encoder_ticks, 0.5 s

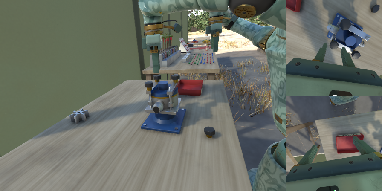R joints 147 58 -93 123 -103 130 -159, 399 -243 214, 0 0 -100, 0 100 0, 110. L joints 138 13 -116 56 -91 113 -172, 643 126 194, 0 -2 -100, -13 99 -2, 44. Torso joints 166. Base. Camera 517 686 309, 30 -88 -36, -95 -28 -11
3715,2711,987,3449,880,3527,244,110,3624,2191,725,2684,1010,3331,89,44,166,0,0,2048

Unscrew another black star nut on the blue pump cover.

3715,2711,987,3449,880,3526,244,110,3624,2183,723,2679,1002,3340,380,44,166,0,0,2048
